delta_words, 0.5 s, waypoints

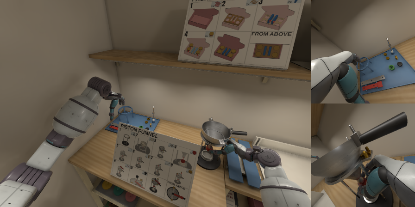R 327 603 477, -88 47 8, 9 0 100, 26, tips 22 34 153, 30 83 155, 6 79 154. L -254 469 671, -7 100 0, -13 -1 -99, 119, tips 22 30 142, 30 -146 143, 5 -146 144. Base. Camera 695, 0 52 85, 100 0 0

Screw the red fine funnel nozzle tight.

R right 1 up 1 near 1 ccw 1 close 15t500507498i500495499m500499499 L near 1 tipaway 0t499500500i500500500m500500500 B499500500
